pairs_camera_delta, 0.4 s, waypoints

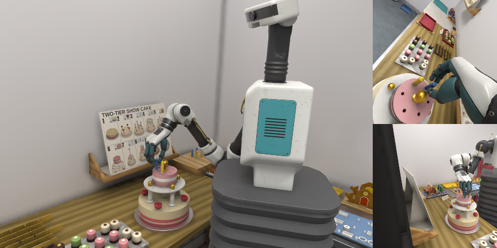R -123 152 1150, -6 98 20, -76 9 -64, 16, tips 15 32 124, 23 62 126, 6 63 126, -10 40 64, -22 40 59. Base. Camera 691, 4 -97 -25

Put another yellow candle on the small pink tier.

position x=+0 y=-43 z=+19 rotation rx=+1.3 ry=+6.8 rz=-0.6 grip=+14 thumb thumb_x=+0 thumb_y=-7 thumb_z=+0 index index_x=+0 index_y=+7 index_z=+0 middle middle_x=+0 middle_y=+7 middle_z=+0 ring ring_x=+0 ring_y=+0 ring_z=+1 little little_x=+1 little_y=-1 little_z=+1 | base forward=+0 left=+0 turn_left=+0.0
